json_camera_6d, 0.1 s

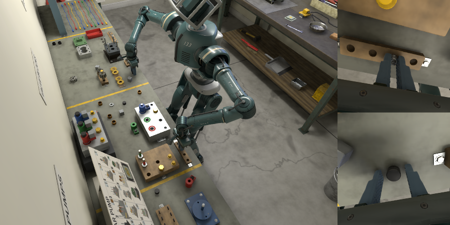R -259 -299 1787, -1 66 75, -44 -68 59, 40. L 68 191 1336, 1 65 76, -45 -67 59, 11. Base. Camera 1160, 1 -66 -75
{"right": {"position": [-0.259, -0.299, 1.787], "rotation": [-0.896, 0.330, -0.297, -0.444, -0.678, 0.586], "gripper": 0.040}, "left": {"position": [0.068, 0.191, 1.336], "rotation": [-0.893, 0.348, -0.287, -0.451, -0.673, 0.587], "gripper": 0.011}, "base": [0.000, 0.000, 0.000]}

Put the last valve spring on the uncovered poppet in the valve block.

{"right": {"position": [-0.259, -0.299, 1.787], "rotation": [-0.896, 0.330, -0.297, -0.444, -0.678, 0.586], "gripper": 0.040}, "left": {"position": [0.068, 0.183, 1.327], "rotation": [-0.892, 0.348, -0.287, -0.451, -0.673, 0.586], "gripper": 0.000}, "base": [0.000, 0.000, 0.000]}
